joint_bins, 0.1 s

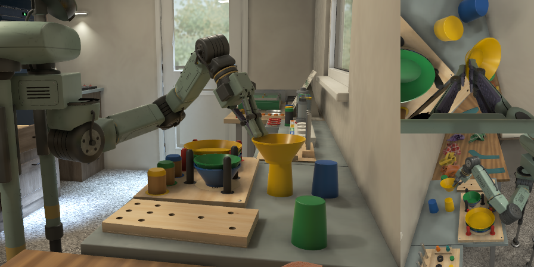R joints -54 92 53 118 -98 -89 69, 684 -102 171, 40 -41 -82, 57 -60 57, 7. Torso joints 522. Base. Camera 501 -1107 351, 5 98 -18, 100 -5 -1

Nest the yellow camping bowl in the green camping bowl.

119 125 121 136 121 124 128 1 130 128 128 128
